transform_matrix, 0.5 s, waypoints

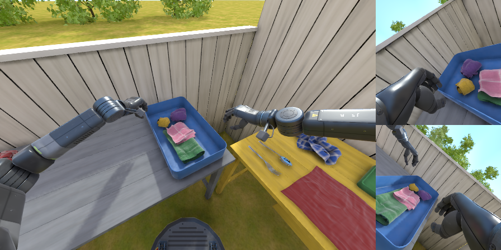R 501 -190 982, 33 27 -91, 69 58 43, 27, tips 15 26 124, 21 68 125, 4 67 125, -12 68 121, -28 70 110. L 599 231 962, 33 -6 -94, -93 17 -34, 27, tips 15 -26 124, 21 -68 126, 4 -68 126, -12 -68 121, -28 -70 109. Base. Head 0 43. Camera 96 0 1383, 70 0 -71, 0 -100 0
right matrix: -0.644 0.692 0.327 0.501 0.765 0.584 0.271 -0.190 -0.003 0.425 -0.905 0.982; gripper: 0.027; thumb: 0.015 0.026 0.124; index: 0.021 0.068 0.125; middle: 0.004 0.067 0.125; ring: -0.012 0.068 0.121; little: -0.028 0.070 0.110
left matrix: -0.179 -0.925 0.335 0.599 -0.984 0.170 -0.056 0.231 -0.005 -0.339 -0.941 0.962; gripper: 0.027; thumb: 0.015 -0.026 0.124; index: 0.021 -0.068 0.126; middle: 0.004 -0.068 0.126; ring: -0.012 -0.068 0.121; little: -0.028 -0.070 0.109
base: 0.000 0.000 0.000
head: 0.000 0.750

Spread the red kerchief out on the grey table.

right matrix: -0.644 0.692 0.327 0.500 0.765 0.584 0.271 -0.190 -0.003 0.425 -0.905 0.982; gripper: 0.026; ring: -0.012 0.067 0.121; little: -0.028 0.069 0.109
left matrix: -0.179 -0.925 0.335 0.598 -0.984 0.170 -0.057 0.231 -0.005 -0.340 -0.941 0.962; index: 0.021 -0.068 0.125; middle: 0.004 -0.068 0.125; ring: -0.012 -0.067 0.122
base: -0.022 0.056 0.149
